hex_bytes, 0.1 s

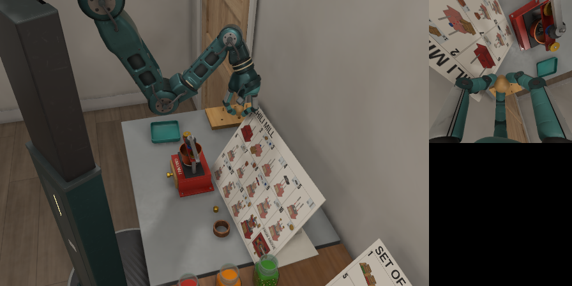R 101 766 1006, -5 99 13, -75 -12 65, 21, tips 0 -16 152, 17 10 152, -17 10 151. Base. Camera 1025, 2 67 74, 100 -3 0

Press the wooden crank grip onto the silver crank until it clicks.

8078008167F27F9807F5A80080080080080080080C80080D800800800
